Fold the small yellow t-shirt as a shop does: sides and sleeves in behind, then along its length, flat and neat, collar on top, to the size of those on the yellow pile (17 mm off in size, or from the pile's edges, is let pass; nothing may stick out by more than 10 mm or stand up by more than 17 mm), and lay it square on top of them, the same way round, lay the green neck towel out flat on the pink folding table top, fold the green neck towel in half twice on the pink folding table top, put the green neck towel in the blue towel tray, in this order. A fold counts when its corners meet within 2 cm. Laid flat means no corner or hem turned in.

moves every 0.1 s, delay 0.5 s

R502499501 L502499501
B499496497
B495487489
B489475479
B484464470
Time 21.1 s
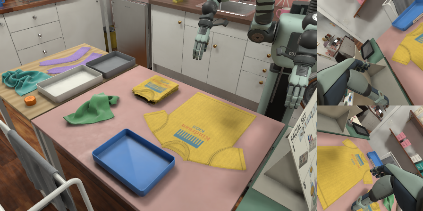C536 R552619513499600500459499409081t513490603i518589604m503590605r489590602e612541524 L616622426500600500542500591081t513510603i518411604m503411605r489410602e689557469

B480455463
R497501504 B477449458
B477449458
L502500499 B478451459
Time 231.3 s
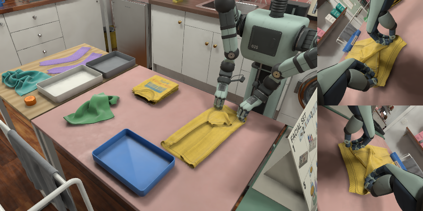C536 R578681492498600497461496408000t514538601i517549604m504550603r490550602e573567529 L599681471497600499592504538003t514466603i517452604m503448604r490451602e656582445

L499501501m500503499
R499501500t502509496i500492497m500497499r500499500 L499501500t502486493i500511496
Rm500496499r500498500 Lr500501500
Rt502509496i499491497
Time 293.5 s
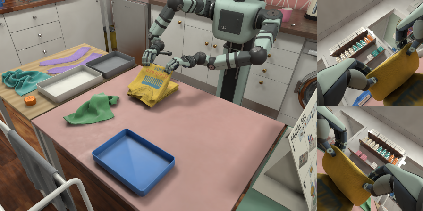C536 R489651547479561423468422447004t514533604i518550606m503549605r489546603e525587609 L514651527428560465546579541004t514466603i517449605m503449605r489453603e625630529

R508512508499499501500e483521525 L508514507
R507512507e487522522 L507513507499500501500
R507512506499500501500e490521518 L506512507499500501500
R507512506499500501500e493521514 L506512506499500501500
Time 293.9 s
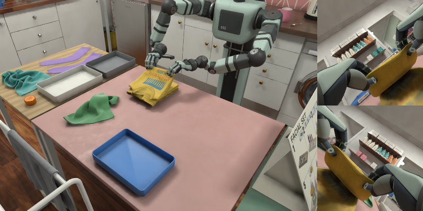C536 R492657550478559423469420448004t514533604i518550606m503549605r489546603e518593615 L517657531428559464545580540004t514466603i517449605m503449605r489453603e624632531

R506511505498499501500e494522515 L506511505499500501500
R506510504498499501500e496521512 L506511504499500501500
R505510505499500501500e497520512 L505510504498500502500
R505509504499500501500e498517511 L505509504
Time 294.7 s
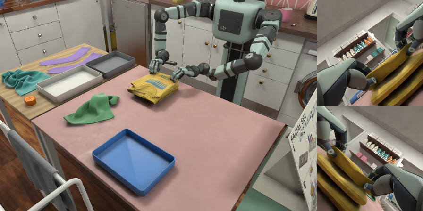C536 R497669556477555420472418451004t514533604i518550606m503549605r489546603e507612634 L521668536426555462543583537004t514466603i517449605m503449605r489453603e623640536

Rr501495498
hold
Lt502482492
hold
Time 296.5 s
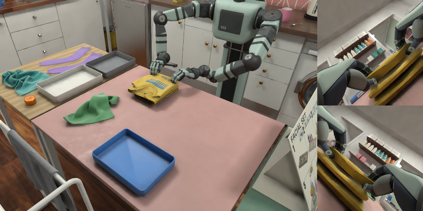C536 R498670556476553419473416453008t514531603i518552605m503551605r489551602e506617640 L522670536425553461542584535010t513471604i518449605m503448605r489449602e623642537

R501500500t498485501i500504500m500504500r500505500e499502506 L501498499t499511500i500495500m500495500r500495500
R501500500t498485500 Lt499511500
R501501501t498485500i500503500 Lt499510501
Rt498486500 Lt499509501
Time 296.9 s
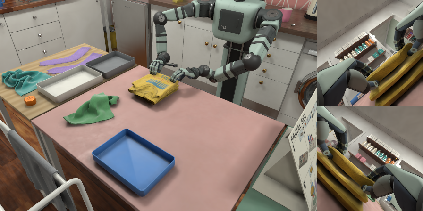C536 R497669555475553419473416453017t513526604i518555605m503556605r489555602e506618642 L522669536425553461541584535018t513476604i518445605m503445605r489445602e623641537

Rt498487501
Rt498486501i500501500m500501500r500501500 Lt499509501i500499500m500499500r500499500
R503503503500500501500 L503501502499500501500
R505503505499500501500t498485501i500502500m500502500r500502500e501508503 L505501505498500501500t499510501i500498500m500498500r500498500
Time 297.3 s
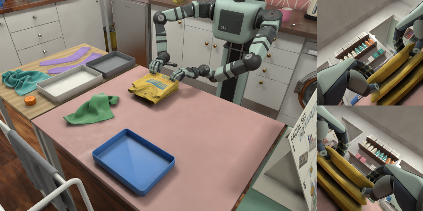C536 R497668555475553419473416453026t513521603i518559605m503559605r489560602e505618644 L522669535425553461541584535028t513481603i518441605m503440605r489440602e623641536

R507503507499500501500i500502500e500508508 L506501507498500501500
R508503509t498485501i500502500m500502500r500502500e500507508 L507501508t498510501i500498500m500498500r500498500
R509503509500499501500t498484501i500502500m500502500e500506508 L508502509499500501500t499510500r500498500
R509503509t499484500e501508506 L508502509t499511500i500498500m500498500
R509504509t499483500i500502500m500502500r500501500e500506508 L508501510t499511500r500498500e503508504
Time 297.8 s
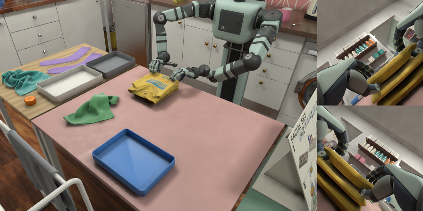C536 R498668556475551418474415455030t512518604i518560605m503561605r489561602e505619645 L522668536424552460540585534031t513483604i518439605m503439605r489439602e622641537

R509503509501500500500t500484500i500501500m500501500e500506508 L508500509t499511500i500498500e505509503
R509502508t500483500i500501500m500501500r500502500e500505508 L507498508t501497500m500499500e505508502
R508499507t501497500i500501500e500504508 L507497508t501497500i499500500e504506502
R507498507t501509500e500503508 L507498507t502489500i499504500m500502500e505506502
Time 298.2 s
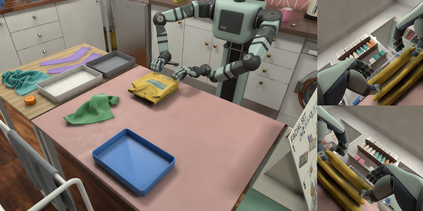C536 R500667560474549417476414456034t512516605i518563605m503563605r489563602e505621649 L525668539423550459539586532035t512485604i518437605m503437605r489437602e622643538

R506498505t501512500e501503507 L506498506t501498500i500499500m500499500e505506503
R504498503 Lt500498500i500499500e503504502
Rt500505500 Lt500499500
R502500500
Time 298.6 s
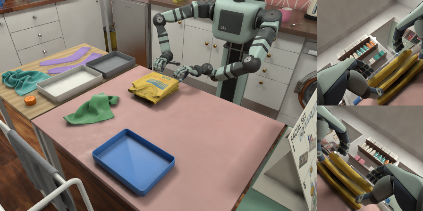C536 R503668563474550418475414455050t511501605i518564605m503564605r489565602e505623653 L528668543424550459539586533043t512491604i518436605m503436605r489436602e624646539

hold
L502499500
hold
hold
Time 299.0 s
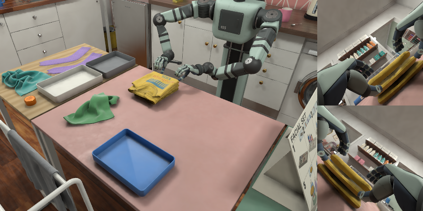C536 R505668565474550417475414455040t513512605i518565605m503564605r489565602e505624655 L529668545424550459539586533039t513488605i517436605m503435605r489436602e626648540

hold
R501499499
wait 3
R501495501502500501500m500501500 L502495500500500498500r500499500
R501491501504501501500r500501500e498491509 L502491500500499496500i500499500e503497495
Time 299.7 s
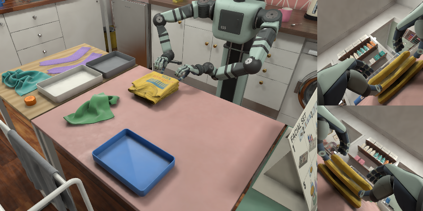C536 R505668564474550417475414455038t512514605i518565605m503564605r489565602e505624655 L529668545424550459539586533038t513486605i517436605m503435605r489436602e626648540

R501488501504501501500 L502488500499499495500e503495494
R500487501505500502500t500499500i500501500 L503488500499500494500t500501500
R500486500506500502500 L503486499500500494500
R500486501507501501500 L503486498500499494500
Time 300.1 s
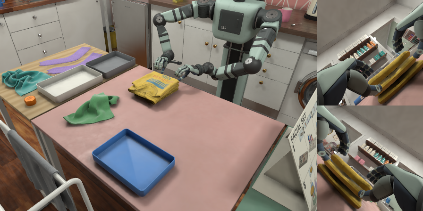C536 R505667564474551418476414454038t512514605i518565605m503564605r489565602e505623656 L529667544424551459540586533038t513486605i517436605m503435605r489435602e626647539

R500486501508501500500 L503486498501499493500
R499486502508500499500 L503486498502500493500
R498486502508500498500 L503485497503500493500
R497485500508500497500 L503485496505500492500
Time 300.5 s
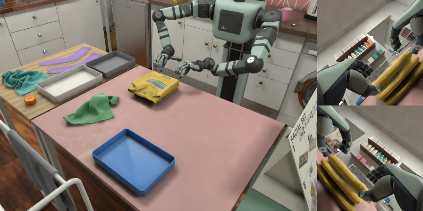C536 R504663565472556422477417449039t512514605i518565605m503565605r489566602e504619659 L530663544429556458546583532039t513486605i517435605m503435605r489435602e627645537

R496485498510499496500 L502485494506500491500
R494485497511499496500 L500484492506500491500
R492485496511500496500 L499484491506501491500
R491486496511500496500 L499485489506501490500
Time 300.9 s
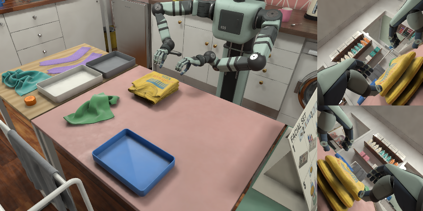C536 R503658565472565429476424440040t512513605i518565605m503565605r489566602e503610665 L531658543435564459554576535039t513487605i517435605m503435605r489435602e627640533

R490488495512500495500 L499487487506500489500
R488489494513500495500 L498488484506500489500e484534532
R487490493513500495500 L497490483506500489500e474525535
R487492493513500496500 L497491483506500489500e467514534
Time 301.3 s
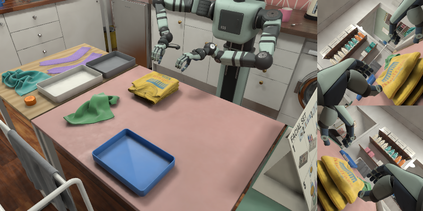C536 R500651564477577441472437428040t512513605i518565605m503565605r489566602e505596672 L530650540446577467565563542039t513487605i517435605m503435605r489435602e635638528

R490494494510500497500 L494493490505501492500e472489509
R494496495507501497500 L496496493503501494500e482463480
R495497496506500498500 L501497490503500494500e487462477
R495497496506500498500 L502498490504499494500e487476490
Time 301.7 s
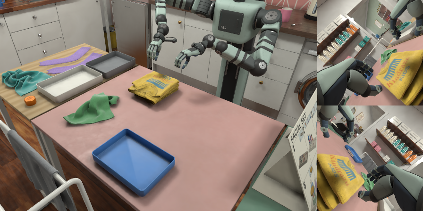C536 R495647562482587454468451419040t512513605i518565605m503565605r489566602e506588671 L529646535458587474573549547039t513487605i517435605m503435605r489435602e633650537

R493497494507500498500 L498497491504500494500e485482499
R490497492508500497500 L495497488505500492500e483476499
R488498490509500496500 L493497486506500491500e484469495
R488498489510500497500 L493497485505500492500e488466493
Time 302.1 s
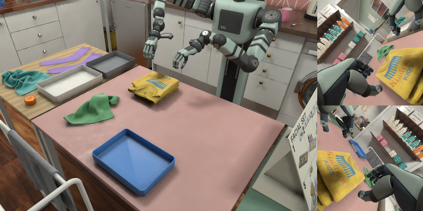C536 R491645560487593466466464413040t512513605i518565605m503565605r489566602e508580664 L527645530469593480579537549039t513487605i517435605m503435605r489435602e622647541

R489497489509500497500 L494498486505500492500e489466495
R490497490508500497500 L495498487505500493500e490468498
R490499492507500498500 L494498488504500493500e489470501
R491499492506500498500 L495498489503500494500e490474502
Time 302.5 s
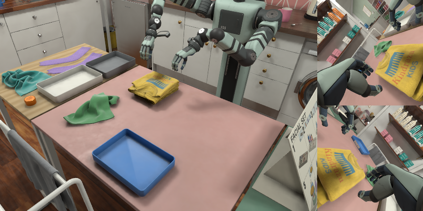C536 R486644557491597477464475410040t512513605i518565605m503565605r489566602e509577657 L526644525479597487582524552039t513487605i517435605m503435605r489435602e616636539

R494499495504500498500 L497498493502500497500e494482502
hold
hold
R502499501
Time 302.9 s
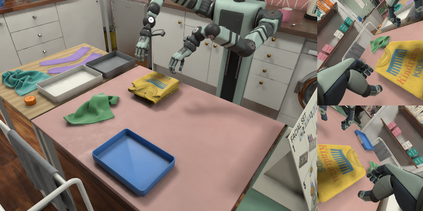C536 R481644553497600491464491407040t512513605i518565605m503565605r489566602e512574644 L522644518493600496584509554039t513487605i517435605m503435605r489435602e609619537

hold
hold
L502500500
L502500499
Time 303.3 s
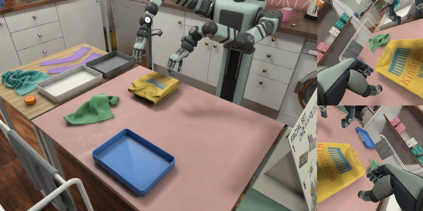C536 R479644551499600495464495407040t512513605i518565605m503565605r489566602e512574640 L521644516495600498584505554039t513487605i517435605m503435605r489435602e608614538

hold
hold
hold
hold
R503499501 L503499501 B501500500
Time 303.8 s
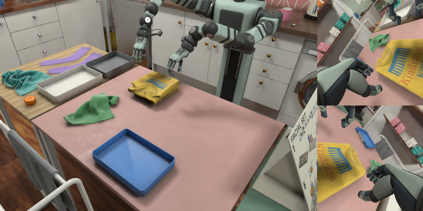C536 R479644551499600495464495407040t512513605i518565605m503565605r489566602e512574640 L521644516495600497584505554039t513487605i517435605m503435605r489435602e608614538

R504499501 L504499502 B502499500
R504499502 L504499502 B503499500
R504499503 L505499503 B504499500
R505499503 L506500503 B505498500
R507499503 L507500503 B506498500
R508499504 L508499505 B507498500
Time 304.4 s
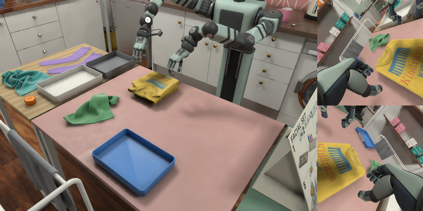C536 R479644551499600495464495407040t512513605i518565605m503565605r489566602e512574640 L521644516495600497584506554039t513487605i517435605m503435605r489435602e608615537

R508499505 L509499505 B507498500
R509499505 L509499505 B508497500
R510499506 L510499506 B509497500
R509499506 L509498506 B510497500
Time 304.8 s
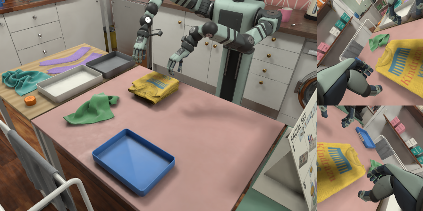C536 R479644551499600495464495407040t512513605i518565605m503565605r489566602e511574640 L521644516495600497584506554039t513487605i517435605m503435605r489435602e607615536

R510499506e499501504 L510499506e508491491 B510497500
R512499506e499501505 L512499506e512484486 B511497500
R512498507e500500505 L513499507e514484488 B512496500
R512498507e500499504 L512499507e511486490 B512496500
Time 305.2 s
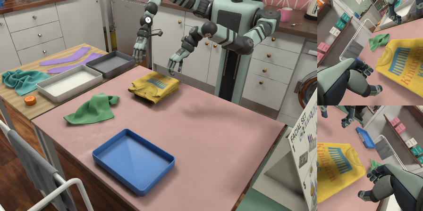C536 R479644551499600495464495407040t512513605i518565605m503565605r489566602e508572641 L521644516495600497584506554039t513487605i517435605m503435605r489435602e605617534

R512499507e500499504 L512500507e511488491 B512496500
R513499508e500498504 L513500508e511489492 B513496500
R513499508e500498505 L514499508e510489493 B513496501
R513500508e500499504 L514499508e510490493 B513496501
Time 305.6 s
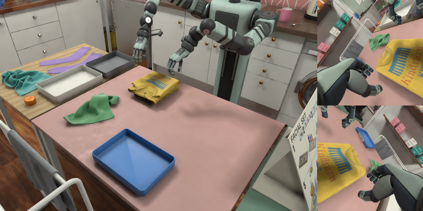C536 R479644551499600495464495407040t512513605i518565605m503565605r489566602e504572641 L521644516495600497584506554039t513487605i517435605m503435605r489435602e605615527

R514499508e500499504 L514500508e509491494 B514495500
R514499508e500499504 L514499509500501500500e509490495 B514495500
R513499508e500499504 L513499509e509491495 B514496500
R514499508e501499504 L513499508e508491496 B514496500
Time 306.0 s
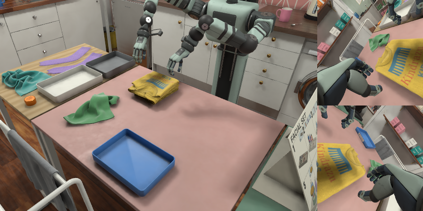C536 R479644551498600495464494407040t512513605i518565605m503565605r489566602e499571642 L521644516495600497584505554039t513487605i517435605m503435605r489435602e605609520

R514498508e501499504 L514499508e508491497 B514495500
R513499508e500499504 L514499507e508492497 B514495500
R513499508e500499503 L513499508e507492497 B514496500
R513500508 L513500508e508492497 B513496500
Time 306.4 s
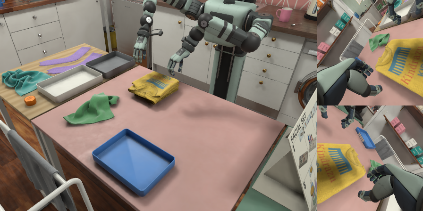C536 R479644551499600495464495407040t512513605i518565605m503565605r489566602e494570642 L522644516495600497584505554039t513487605i517435605m503435605r489435602e605605514

R514499508 L513500508e506493498 B513496500
R513498508 L513498508e507492498 B513496500
R512499507 L512499507e505493499 B512496500
R511500506 L511500507e505493499 B512496500
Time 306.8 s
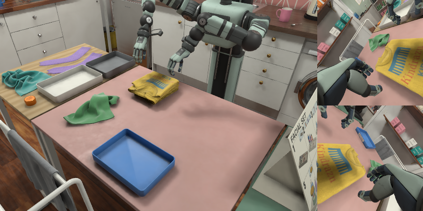C536 R479644551499600495464495407040t512513605i518565605m503565605r489566602e487569641 L521644516495600497584505554039t513487605i517435605m503435605r489435602e603600507

R511499507 L511499507 B511496500
R511499506 L511499506 B511496500
R511499506 L511500506 B510497500
R509499506 L510499506 B509497500
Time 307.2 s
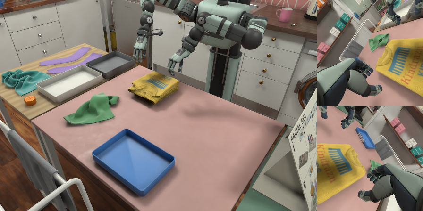C536 R479644551499600495464494407040t512513605i518565605m503565605r489566602e484568641 L522644516495600497584505553039t513487605i517435605m503435605r489435602e602597504

R508499505 L509499505 B508497500
R508499505500500501500 L508499505 B508498500
R508499505 L507500504 B507498500
R507500503 L507500503 B506498500
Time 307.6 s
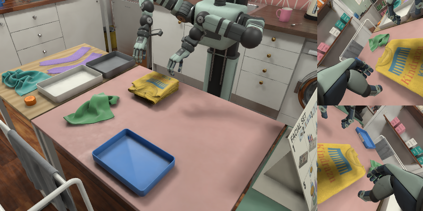C536 R479644551499600495464495407040t512513605i518565605m503565605r489566602e479568639 L521644516495600498584505554039t513487605i517435605m503435605r489435602e599595500

R506499503 L506499503 B506498500
R505499503 L505499503 B505499500
R504499502 L504499503 B503499500
R504499502 L504499502 B502499500
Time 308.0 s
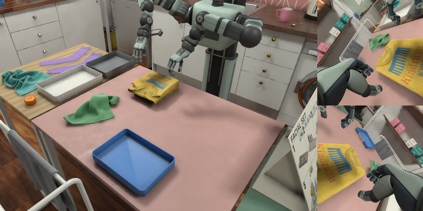C536 R479644551498600495464494407040t512513605i518565605m503565605r489566602e477567639 L521644516495600498584505554039t513487605i517435605m503435605r489435602e598593498

hold
B501500500
hold
hold
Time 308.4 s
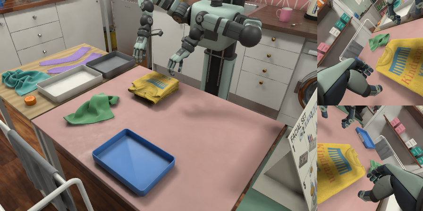C536 R479644551498600495464494407040t512513605i518565605m503565605r489566602e475566638 L521644516495600498584505554039t513487605i517435605m503435605r489435602e596591496

hold
hold
R497503498500503499500i500501500m500501500r500501500 L500503496501497500500t500501500i500499500m500499500r500498500e500497501
R493507495501506499500t500499500 L497508491502494499500i500498500m500498500e498494502
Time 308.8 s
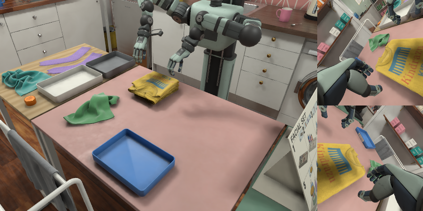C536 R479644551498600495464494407040t512513605i518565605m503565605r489566602e475566637 L521644516495600498584505554039t513487605i517435605m503435605r489435602e596591496

R490510493502508498500t500498500i500502500m500503500r500503500 L495511488502492499500t500502500i500497500m500497500r500497500e496493503
R490513492502509498500t500499500i500501500m500501500r500501500 L495513487502491499500i500499500m500499500r500499500e495494503
R490514492501509498500t500497500i500503500m500503500r500503500 L496514488502491500500t500503500i500498500m500498500r500498500e495496503
R491515492500509498500t500499500i500501500m500501500r500501500 L496515489502491500500t500502500i500499500e494497503
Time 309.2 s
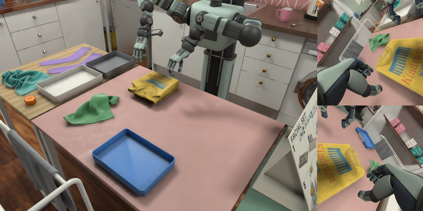C536 R479644551498600495463495407040t512513605i518565605m503565605r489566602e474567637 L521644516495600498584505554039t513487605i517435605m503435605r489435602e596590496

R492516492500509499500t500497500i500502500m500502500r500502500 L495516490501491500500t500502500i500498500m500498500r500498500e490497505
R493518493501509499500 L494517491501492500500e488497506
R495518494501508500500 L495518493501493500500e487499506
R496518494500507500500 L496519495500493500500e487500506
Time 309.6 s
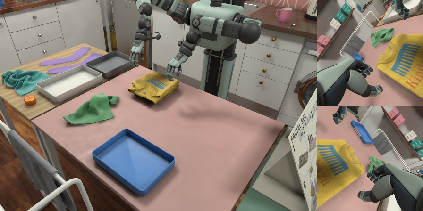C536 R475648548501600497453498412043t512512605i518567605m503567605r489568602e474567631 L519649511497600500578502563043t513488605i517433605m503433605r489432602e595588497

R498518494499506500500 L496518496500494500500
R500517495500505501500 L496516497500495500500
R500515496500503501500 L497515499500496501500
R501513497500502500500 L499513500
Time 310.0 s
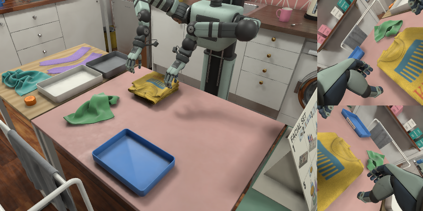C536 R470657544503600498440500420047t512509605i518569605m503569605r489570602e473570620 L516657506498600503568500574047t512490605i517431605m503431605r489430602e590586500

R502507499500502500500 L500507501499499500500
hold
R501499500
hold
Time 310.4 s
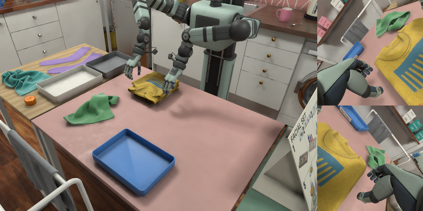C536 R469665541502600498434500425048t512509605i518569605m503569605r489570602e473574613 L514665504498600502561499579047t512491605i517431605m503431605r489430602e585589501

L501499500
hold
L500499500
hold
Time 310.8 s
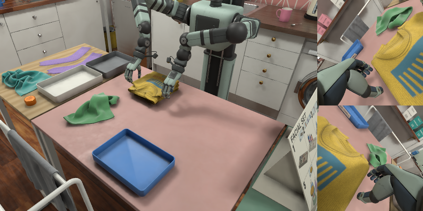C536 R469668540503600498432500426048t512509605i518569605m503569605r489570602e473575612 L513668504497600502560500580047t512491605i517431605m503431605r489430602e584590502

hold
hold
hold
R502499500 L500499501
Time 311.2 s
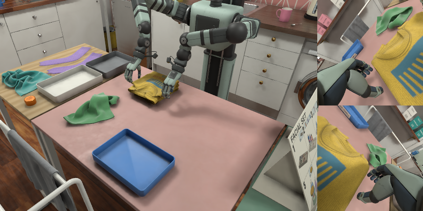C536 R469668540503600498432500426048t512509605i518569605m503569605r489570602e473575612 L513668503497600502560500580047t512491605i517431605m503431605r489430602e584590502

hold
R502499500 L500499502
R502500499 L500500502
R503500499 L499500502
hold
R503499499 L500500501
R503500499 L499500502
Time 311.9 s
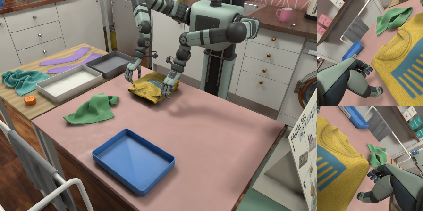C536 R469668540502600498432500426048t512509605i518569605m503569605r489570602e473575611 L513668504497600502560500580047t512491605i517431605m503431605r489430602e583590502

R503501499 L499500502
R503501499 L499501502
R503501499 L499502503
R503502499 L499502503
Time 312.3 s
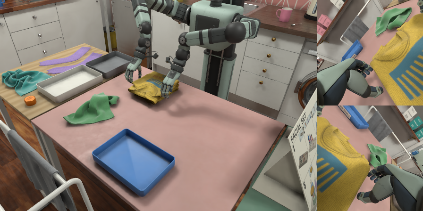C536 R470668540502600498432500426048t512509605i518569605m503569605r489570602e473575610 L512668504497600502560500580047t512491605i517431605m503431605r489430602e582590503

R503502499 L499502502
R503502499 L498503503
R504502498 L498503503
R504503498 L498503503
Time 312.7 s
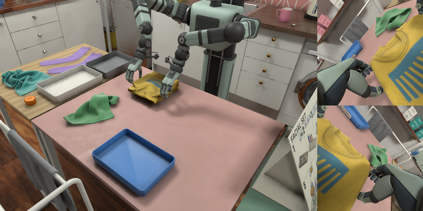C536 R471669539502600498432500426048t512509605i518569605m503569605r489570602e474575609 L511669505497600502560500580047t512491605i517431605m503431605r489430602e581591503

R504503498 L499503503
Ri500501500 L500502502
Ri501501500 L500501501501500500500
Li501500500
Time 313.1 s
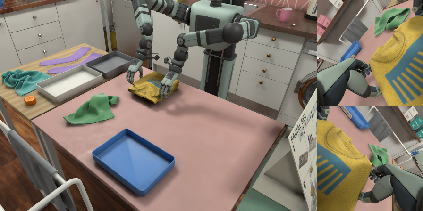C536 R472670538503600498432500426048t512509605i518569605m503569605r489570602e474576608 L510670506497600502560500580047t512491605i517431605m503431605r489430602e579591504

hold
Lt500501500
R501502501t501500500i502501501 L502501500
R500502502 L503500498i502500500
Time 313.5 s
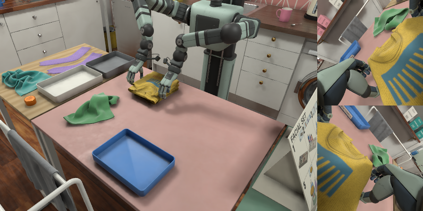C536 R472670538502600497432499427048t512509605i516569605m503569605r489570602e474576607 L509671507497600501560501580047t512490605i517430605m503431605r489430602e578592505

R498501503i502501501 L505499497
R497500504 L506498497
R497498505i501501500 L506497496
R497496505t500501500i500502500m500499500r500499500 L506496496i499500500
R497494504t500506499i499499499m500498499r500496500 L506494497
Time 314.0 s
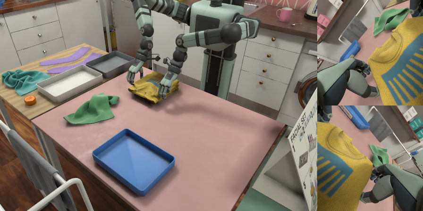C536 R472670538502600497432499427048t512509605i517569605m503569605r489570602e474576607 L509671507497600502559500580048t512491605i517430605m503431605r489430602e579592504

R498493503t500511499i499495499m501496499r500495500 L505493498
R498494503t500499500i499499499m500501500r500501500 L505493497
R498494503 L504494497
Ri500502500 L503497499
